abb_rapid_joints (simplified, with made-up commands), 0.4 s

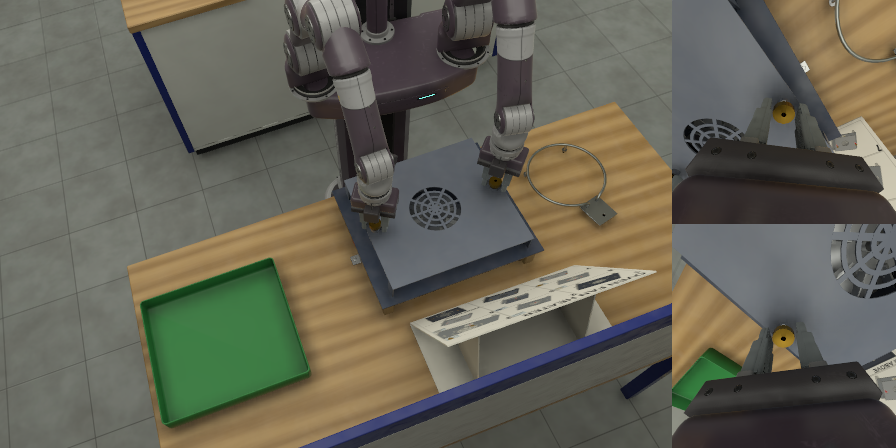R joints -8 21 27 97 0 36 34, 438 -134 148, -1 -1 -100, 43 90 -1, 35. L joints -4 13 32 104 0 31 -34, 401 163 148, 0 0 -100, 62 78 0, 35. Torso joints 741. Base. Camera 1086 -286 1277, -51 5 -86, 22 97 -7
T_ROB_R: MoveAbsJ [-8.4,21.1,27.0,96.7,-0.4,35.8,34.4], v10, fine, tool0;
T_ROB_R: g_MoveTo 34.8;
T_ROB_L: MoveAbsJ [-4.5,13.3,31.8,104.2,-0.4,30.8,-33.6], v10, fine, tool0;
T_ROB_L: g_MoveTo 35.0;
Set_torso [741.4];
Set_base [0.0,0.0,0.0];

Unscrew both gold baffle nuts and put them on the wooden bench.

T_ROB_R: MoveAbsJ [-8.2,21.0,27.2,96.7,-0.1,35.7,88.8], v10, fine, tool0;
T_ROB_L: MoveAbsJ [-4.1,13.1,32.0,104.6,0.4,30.2,-89.6], v10, fine, tool0;
